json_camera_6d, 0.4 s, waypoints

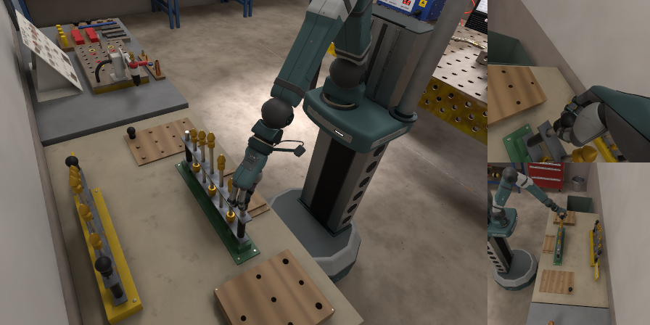R 0 97 803, -11 75 66, -61 47 -64, 17, tips 15 31 124, 24 63 125, 6 62 125. Base. Camera 837, 5 -72 -69
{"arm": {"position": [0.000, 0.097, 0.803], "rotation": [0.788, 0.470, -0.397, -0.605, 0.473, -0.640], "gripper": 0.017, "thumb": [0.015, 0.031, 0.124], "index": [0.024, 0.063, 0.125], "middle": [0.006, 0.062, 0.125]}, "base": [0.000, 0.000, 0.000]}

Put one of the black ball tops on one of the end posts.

{"arm": {"position": [0.000, 0.107, 0.812], "rotation": [0.787, 0.473, -0.397, -0.607, 0.472, -0.640], "gripper": 0.002, "thumb": [0.014, 0.037, 0.122], "index": [0.023, 0.059, 0.124], "middle": [0.007, 0.058, 0.123]}, "base": [0.000, 0.000, 0.000]}
